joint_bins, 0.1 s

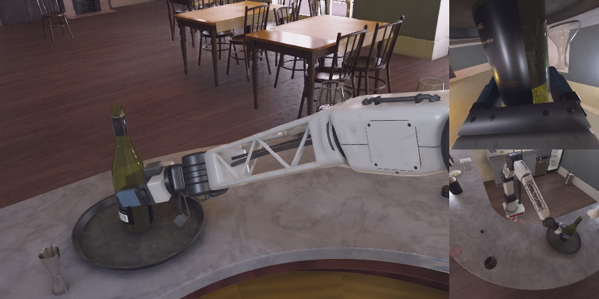R joints -11 1 37 82 105 36 -120, 943 292 1171, 65 71 -28, -73 68 0, 79. Camera 76 517 1709, 78 -43 -46, -51 -86 -6

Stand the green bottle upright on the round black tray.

128 128 129 128 129 128 127 187
